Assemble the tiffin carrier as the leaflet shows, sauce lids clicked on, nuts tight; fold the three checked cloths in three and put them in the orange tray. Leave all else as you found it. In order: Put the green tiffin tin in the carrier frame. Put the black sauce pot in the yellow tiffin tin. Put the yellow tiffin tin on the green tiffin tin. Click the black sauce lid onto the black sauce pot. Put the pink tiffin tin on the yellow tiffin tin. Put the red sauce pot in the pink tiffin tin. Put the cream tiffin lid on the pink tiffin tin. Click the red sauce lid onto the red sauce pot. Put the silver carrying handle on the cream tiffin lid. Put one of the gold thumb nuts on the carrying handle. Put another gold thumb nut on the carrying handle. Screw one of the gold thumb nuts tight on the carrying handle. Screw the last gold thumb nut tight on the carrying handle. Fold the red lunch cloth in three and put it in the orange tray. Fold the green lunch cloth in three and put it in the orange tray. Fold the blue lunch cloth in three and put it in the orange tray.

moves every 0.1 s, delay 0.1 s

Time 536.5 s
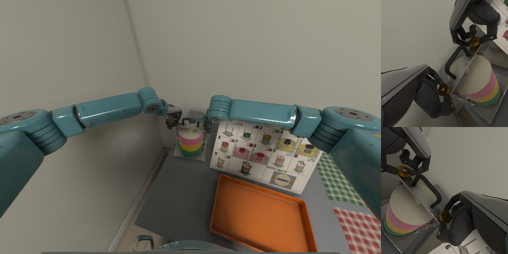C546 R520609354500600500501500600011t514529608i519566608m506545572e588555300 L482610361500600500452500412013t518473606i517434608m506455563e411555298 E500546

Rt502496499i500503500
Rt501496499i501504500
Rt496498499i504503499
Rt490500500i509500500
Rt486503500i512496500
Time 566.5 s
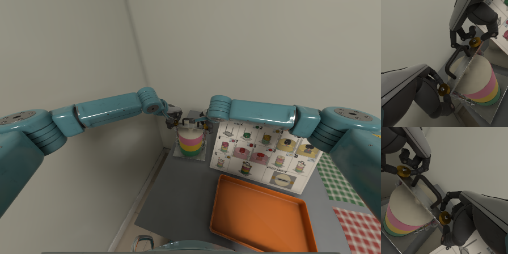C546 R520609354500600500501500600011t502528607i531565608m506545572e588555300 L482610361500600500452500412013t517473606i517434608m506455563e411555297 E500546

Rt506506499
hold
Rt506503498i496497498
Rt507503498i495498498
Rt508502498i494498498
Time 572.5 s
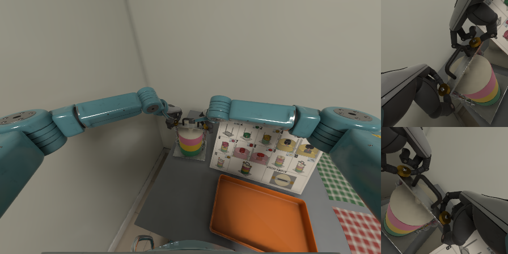C546 R520610354500600500501500600007t504530606i530561607m506545572e587555300 L482610361500600500452500412013t517473606i517434608m506455563e411555297 E500546

Rt505503499i496497499
Rt506503499i495498499
Rt508502499i495498499
Rt508502498i494497498
Rt509502498i494497498
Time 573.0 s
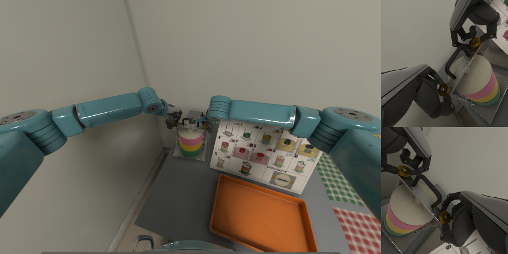C546 R520610354500600500501500600008t507531608i526563608m506545572e587555300 L482610361500600500452500412013t517473606i517434608m506455563e411555298 E500546

Rt508502498i494496498
Rt508502497
Rt504498498i497499499
Rt503498499i499502500
Rt501497499i499504499
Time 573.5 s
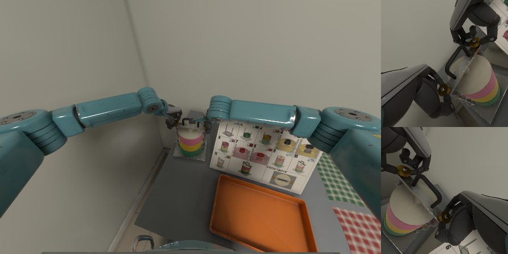C546 R520610354500600500501500600012t516528607i518566608m506545572e588555300 L482610361500600500452500412013t517473606i517434608m506455563e411555297 E500546

Rt499498500i501503500
Rt494499500i506501500
Rt488501500i511498500 Lt498496497i501507497
Rt487503500i513495500
Rt491504500i508495500
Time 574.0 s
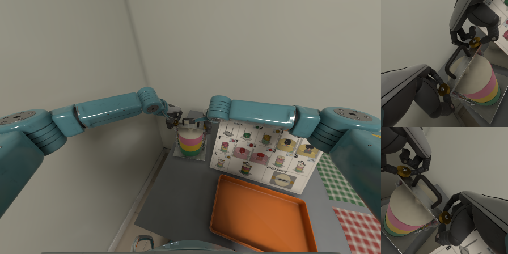C546 R520610354500600500501500600017t511525607i523569608m506545572e587555300 L482610361500600500452500412013t517473606i517434608m506455563e411555297 E500546

Rt497505499i502494499
Rt502507499i497493499
Rt505508499i496493498
Rt505505500
Rt506504499i497497499
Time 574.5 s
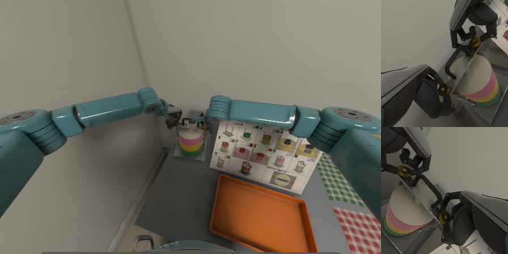C546 R520610354500600500501500600006t504531607i529560608m506545572e587555300 L482610361500600500452500412013t517472606i517434608m506455563e411555297 E500546

Rt506503498i496497498
Rt507503498i495498498
Rt508502498i494498498
Rt509501498i494497498
Rt509502498i494496498
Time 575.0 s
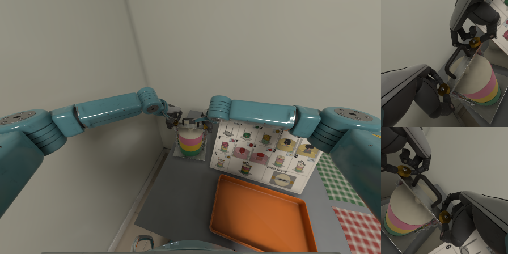C546 R520610354500600500501500600009t509530608i525565608m506545572e588555300 L482610361500600501452500412013t517472606i517434608m506455563e411555298 E500546

Rt508502498i495495498
Rt506503497i496495498
Rt503498498i498500499
Rt501497499i499503500
Rt500497499i501504499
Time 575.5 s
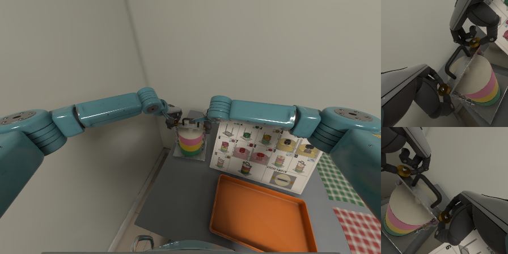C546 R520610354500600500501500600013t517527607i518566608m506545572e588555300 L482610361500600500452500412013t517472606i517434608m506455563e411555297 E500546

Rt496498500i504503500
Rt490500500i509500500
Rt486502500i512496500
Rt488504500i510495500
Rt495505500i505494500
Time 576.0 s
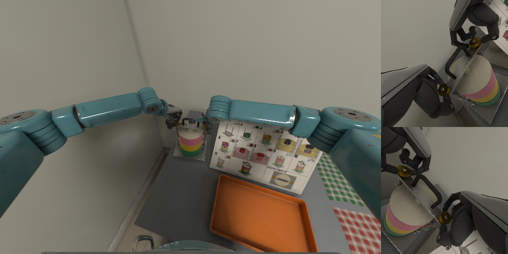C546 R520610354500600500501500600016t508525607i526568608m506545572e587555300 L482610361500600500452500412013t517472606i517434608m506455563e411555297 E500546

Rt501507499i499493499
Rt504508499i496492498
Rt505506499
Rt505504499i497497499
Rt506503499i496497499
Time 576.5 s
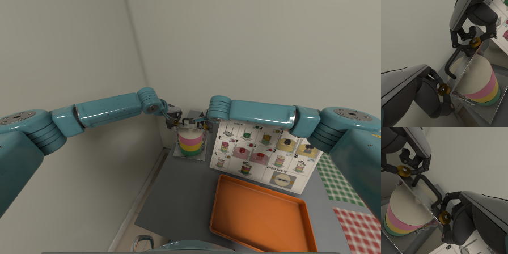C546 R520610354500600500501500600006t504531607i529560608m506545572e587555300 L482610361500600501452500412013t517472606i517434608m506455563e411555297 E500546

Rt507503498i495498498
Rt508502498i495498498
Rt509501498i494497498
Rt509501498i494496498
Rt508502498i494496498
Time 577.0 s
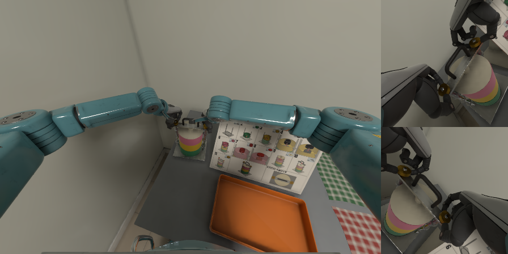C546 R520610354500600500501500600009t509530608i525565609m506545572e588555300 L482610361500600501452500412013t517472606i517434608m506455563e411555298 E500546

Rt507503497
Rt503498499i497499499
Rt502497499i499502499 Lt499496498
Rt501496499i499504499
Rt498498499i502503499
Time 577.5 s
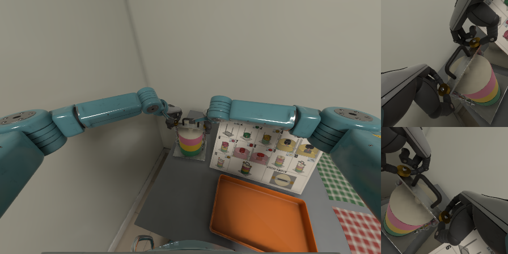C546 R520610354500600500501500600014t516526607i518566608m506545572e588555300 L482610361500600500452500412013t517472606i517434608m506455563e411555297 E500546

Rt493500500i507501500
Rt488502500i512497500
Rt487503500i512495500
Rt492504500i507495500
Rt498506500i501494500
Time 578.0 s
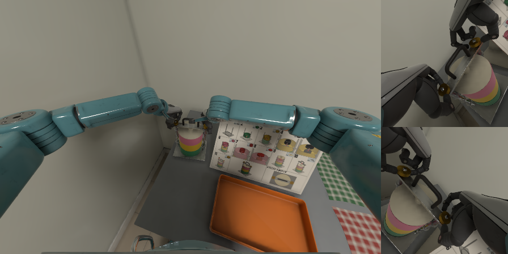C546 R520610354500600500501500600014t506526607i529567608m506545572e587555300 L482610361500600500452500412013t517472606i517434608m506455563e411555297 E500546

Rt503507499i497493499
Rt505507499i496493499
Rt505505499
Rt505504499i496497499
Rt507503498i496498498
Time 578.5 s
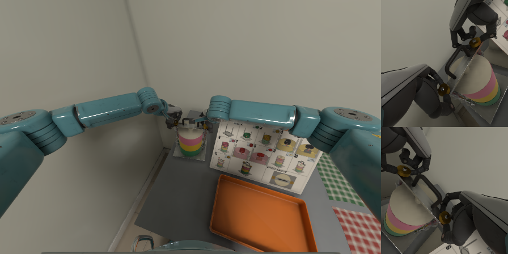C546 R520610354500600500501500600006t504531607i529560608m506545572e587555300 L482610361500600500452500412013t517472606i517434608m506455563e411555297 E500546

Rt508503498i495498498
R500501501t508502498i494498498
Rt509502498i494497498
Rt508502498i494496498
Rt507502497i495495497
